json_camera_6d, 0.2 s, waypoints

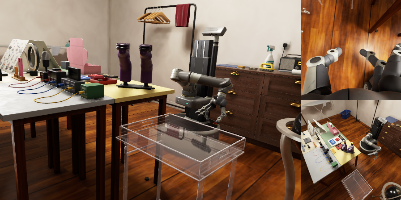R 446 139 1679, -38 91 -17, -75 -19 64, 53, tips 0 -39 175, 30 123 158, 0 38 178, -30 125 157. Base. Camera 1017, 6 -97 -23
{"arm": {"position": [0.446, 0.139, 1.679], "rotation": [-0.548, -0.367, -0.752, -0.746, -0.192, 0.638], "gripper": 0.053, "thumb": [0.000, -0.039, 0.175], "index": [0.030, 0.123, 0.158], "middle": [0.000, 0.038, 0.178], "ring": [-0.030, 0.125, 0.157]}, "base": [0.000, 0.000, 0.000]}

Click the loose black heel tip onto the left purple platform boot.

{"arm": {"position": [0.445, 0.149, 1.681], "rotation": [-0.548, -0.367, -0.752, -0.746, -0.192, 0.638], "gripper": 0.054, "thumb": [0.000, -0.039, 0.175], "index": [0.030, 0.125, 0.156], "middle": [0.000, 0.038, 0.178], "ring": [-0.030, 0.125, 0.157]}, "base": [0.000, 0.000, 0.000]}
